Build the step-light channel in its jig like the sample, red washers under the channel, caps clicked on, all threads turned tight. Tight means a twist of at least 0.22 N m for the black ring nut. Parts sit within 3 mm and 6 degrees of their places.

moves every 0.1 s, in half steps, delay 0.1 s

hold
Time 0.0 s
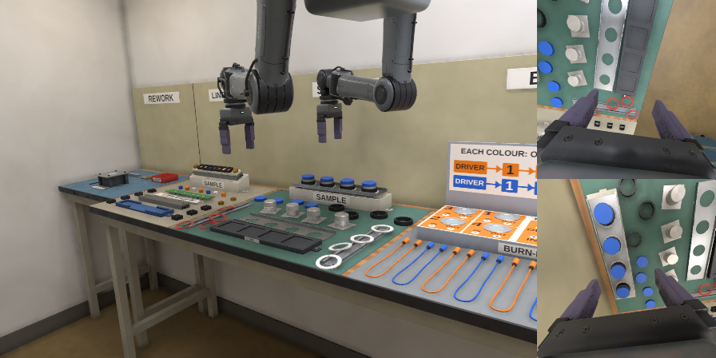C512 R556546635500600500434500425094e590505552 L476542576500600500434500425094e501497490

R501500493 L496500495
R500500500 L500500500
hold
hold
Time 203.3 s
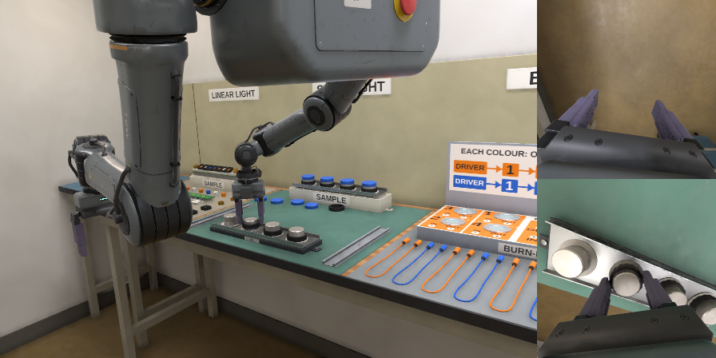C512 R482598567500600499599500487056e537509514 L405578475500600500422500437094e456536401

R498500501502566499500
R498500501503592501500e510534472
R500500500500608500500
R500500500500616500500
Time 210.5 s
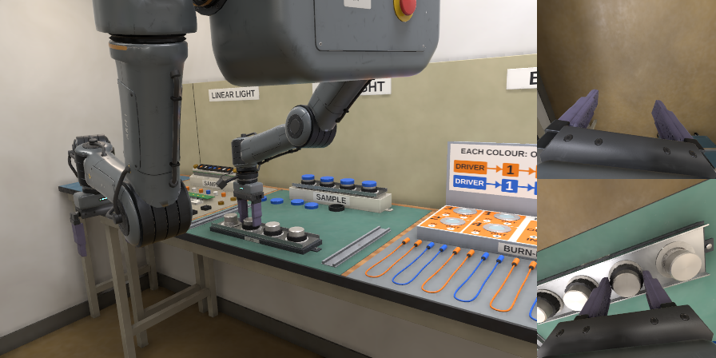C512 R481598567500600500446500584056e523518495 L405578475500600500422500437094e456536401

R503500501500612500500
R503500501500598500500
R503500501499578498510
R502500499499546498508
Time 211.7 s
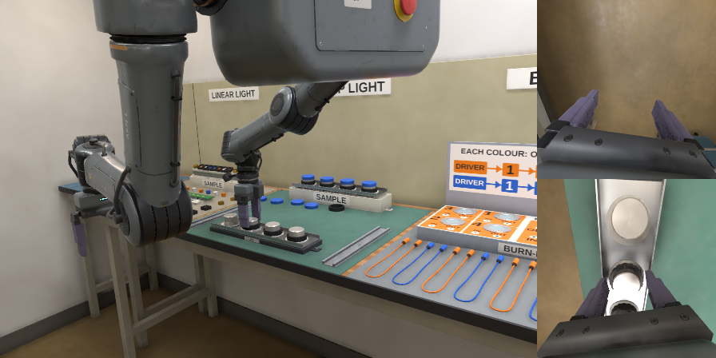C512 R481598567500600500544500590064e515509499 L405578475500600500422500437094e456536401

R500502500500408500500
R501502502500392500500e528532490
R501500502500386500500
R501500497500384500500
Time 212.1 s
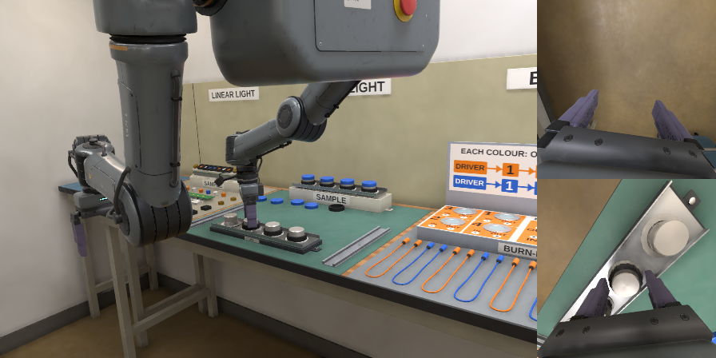C512 R481599568500600500473500596064e519514496 L405578475500600500422500437094e456536401

R500500500500384500500
R500502500500384500500
R500500500498384501500
R500500500498384501500
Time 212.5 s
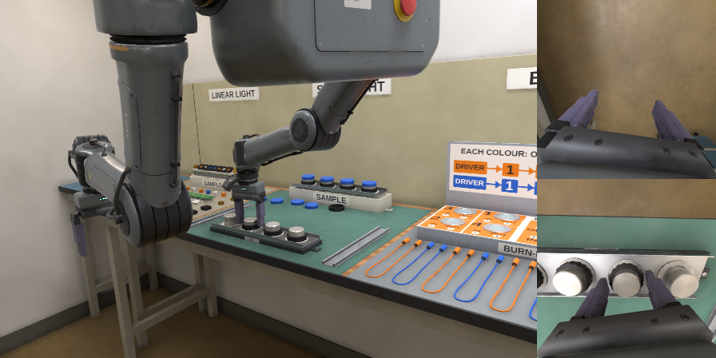C512 R481599567500600500408500539064e527520495 L405578475500600500422500437094e456536401

R501500502500386500500
R500500500500384500500
R500500500498384501500
R500500500498384501500
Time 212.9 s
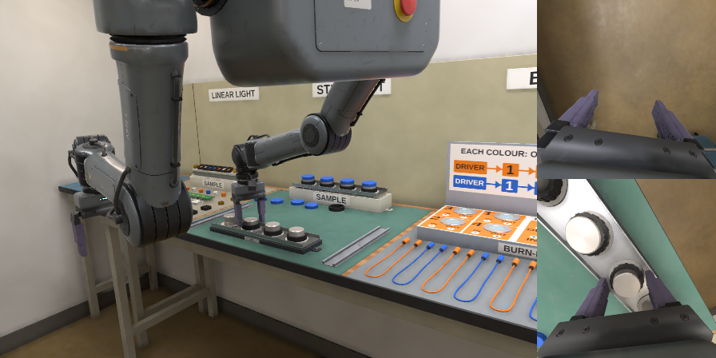C512 R481599567501600500412501452064e533523496 L405578475500600500422500437094e456536401

R498500501501384502500
R498500501501386502500
R500500500498386501500
R500498500497384499500
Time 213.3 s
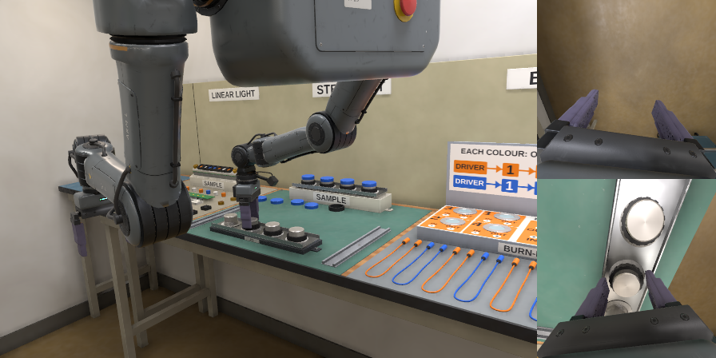C512 R481599567500600501482501402064e537522500 L405578475500600500422500437094e456536401

R498498501500384500500
R500500500500386500500
R500500500498384501500
R500500500498388501500
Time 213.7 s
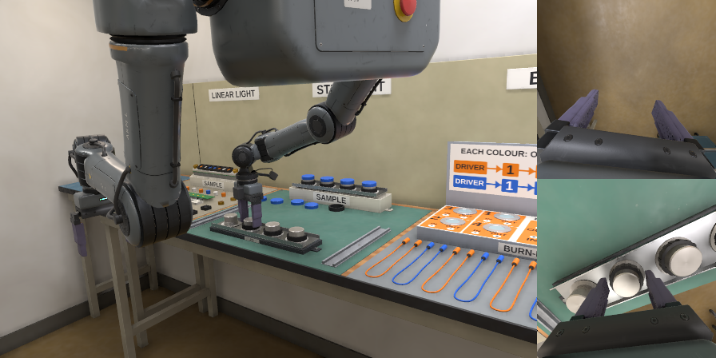C512 R481599567501600501565500424064e538517507 L405578475500600500422500437094e456536401

R500500500500404500500
R500500500500424500487
R500500500498454501500
hold
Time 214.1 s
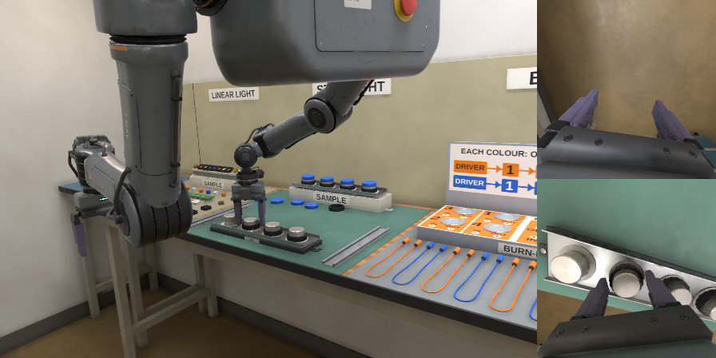C512 R481599568500600500598500481064e537511514 L405578475500600500422500437094e456536401

R500500500500526500500
R499500498500562500500
R499500498500590500500
R500500500500608500500
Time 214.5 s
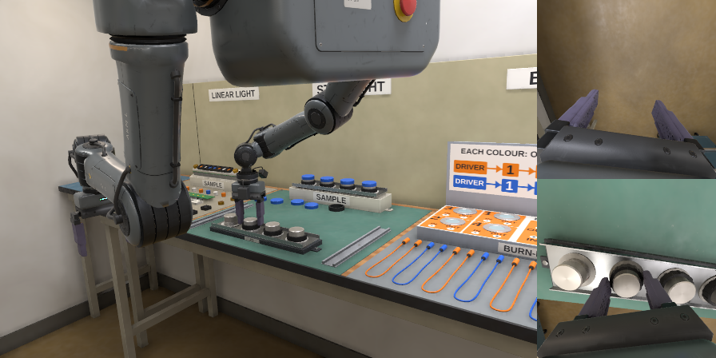C512 R481599567500600500589500455056e537511513 L405578475500600500422500437094e456536401

R500500500500616500500
R498500501500618500500
R498500501500616500500
R498500501500616500500
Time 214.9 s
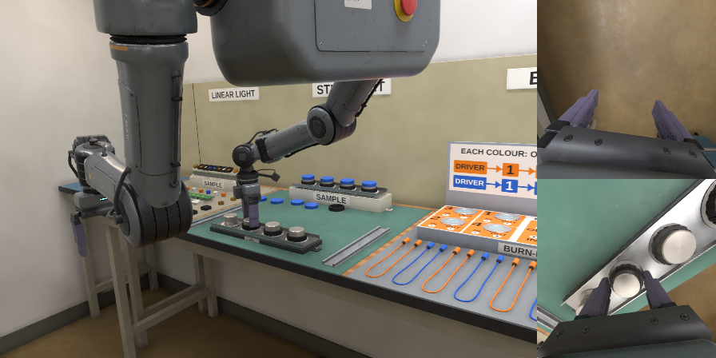C512 R482599567500600500522500402056e538518506 L405578474500600500422500437094e456536401

R498500501500616500500
R498500501501616502500
R499500503501616502500
R499500503500616500500
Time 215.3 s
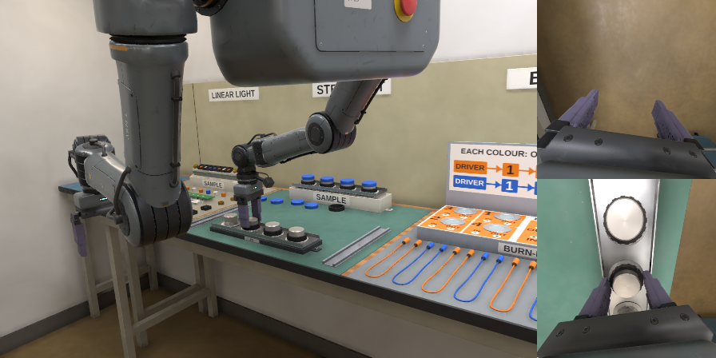C512 R482599567500600500438500422056e536522499 L405578475500600500422500437094e456536401

R499500503500616500500
R499500503500616500500
R499500503502616499500
R499500503502616499500
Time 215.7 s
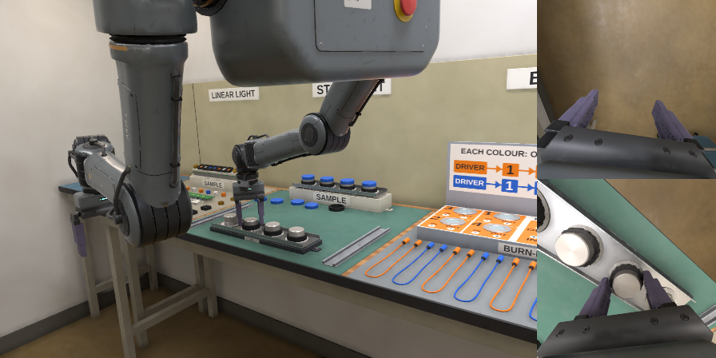C512 R481599567500600499400500499056e532523496 L405578474500600500422500437094e456536401

R501500502502616499500
R501500502500616500500
R501500502500616500500
R501500502500616500500
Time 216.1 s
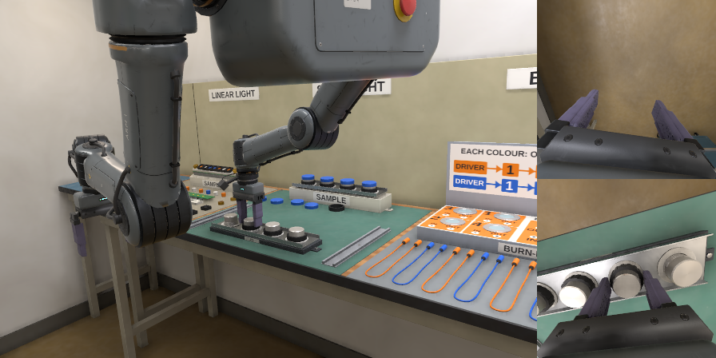C512 R481599567500600500437500578056e525520495 L405578475500600500422500437094e456536401

R501500502500616500500
R503500501500612500500
R503500501500598500500
R503500501499576498510
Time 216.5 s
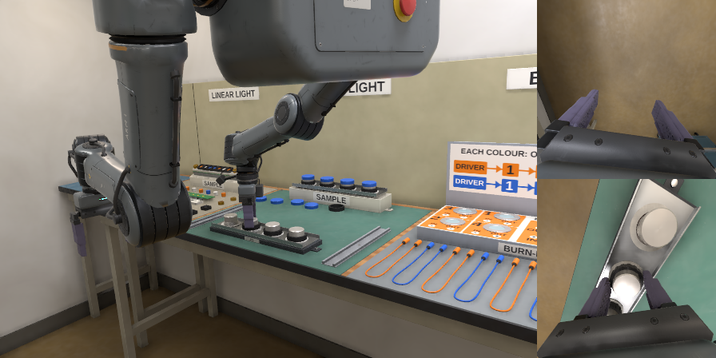C512 R481599567500600500518500598056e518513497 L405578475500600500422500437094e456536401

R502500499499546498508
hold
R502500499500476500500
R498500501500440500500
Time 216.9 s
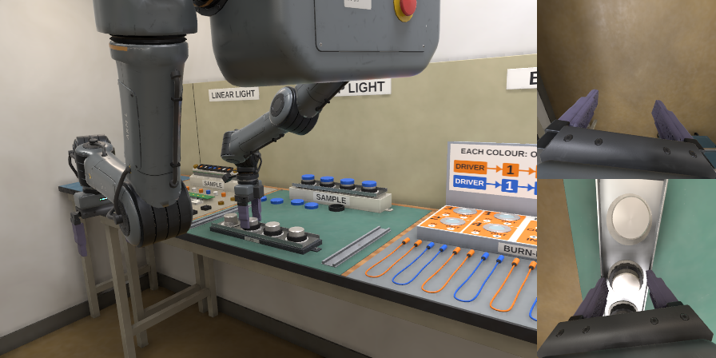C512 R482599567500600500543500590064e515509499 L405578475500600500422500437094e456536401

R498500501500412500500
R501498502500394500500
R502500499500386500500
R499500498498386501500
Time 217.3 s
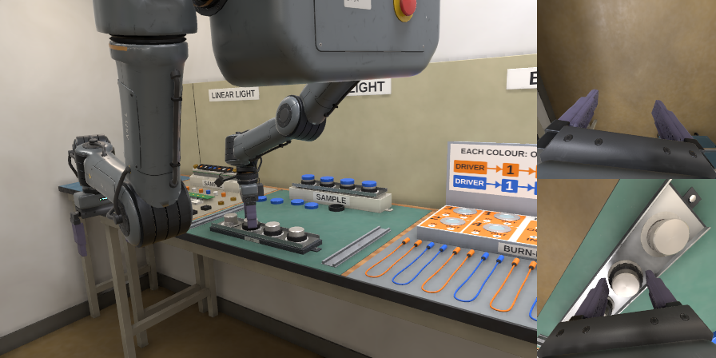C512 R482599568501600500474500597064e519514497 L405578475500600500422500437094e456536401

R500500500498386501500e540532491
R501500502501386502500
R502502499501386502500
R497500499500386500500
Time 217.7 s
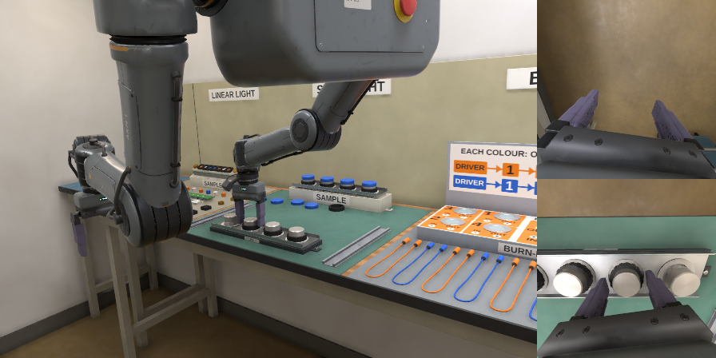C512 R482599567500600500409500541064e527521495 L405578475500600500422500437094e456536401

R499500503500386500500
R501500502498388501500
R502500499498388501500
R500500500500386500500
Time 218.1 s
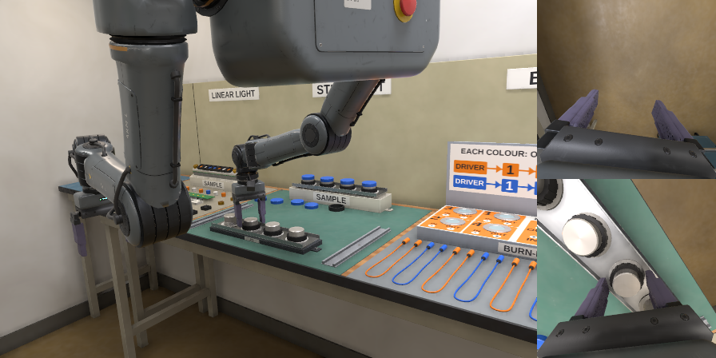C512 R482599567500600500410500457064e533523496 L405578475500600500422500437094e456536401

R498500501500386500500
R498500501498386501500
R498500501498386501500
R500500500498386501500
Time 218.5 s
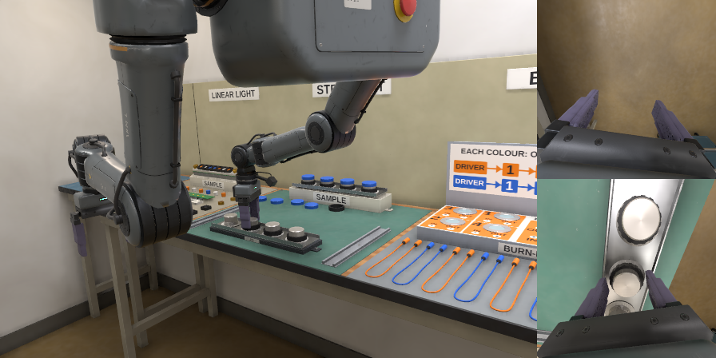C512 R481599567501600500476500403064e536522500 L405578475500600500422500437094e456536401

R500498500500386500500
R500500500500388500500
R500500500498388501500
R500498500498386501500
